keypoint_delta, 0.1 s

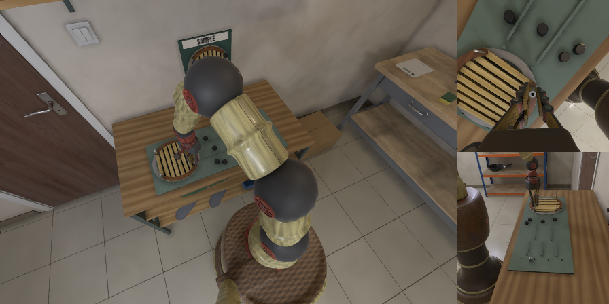R -174 861 458, 0 100 1, 88 0 -47, 13. Camera 938, 0 86 51, 100 0 0

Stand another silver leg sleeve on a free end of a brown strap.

R500504500504501497495501502
